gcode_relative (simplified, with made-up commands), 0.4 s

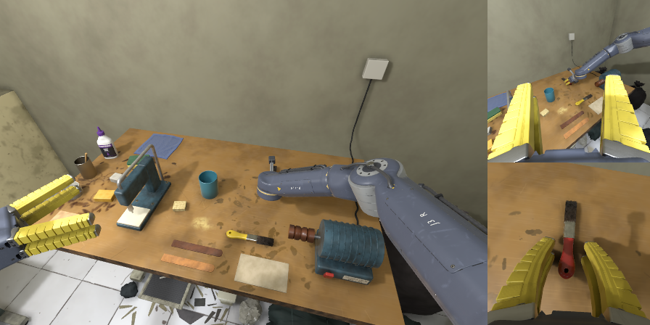R 817 -73 19, 72 -9 -68, -13 -99 0, 50. L 378 326 394, 72 -69 -7, -69 -72 5, 110. Camera 104 5 744, 76 5 -65, 6 -100 0

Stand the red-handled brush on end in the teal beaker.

T1 G91 G1 X0.4 Y0.2 Z-1.7 A0.0 B0.0 C0.0 S31.9
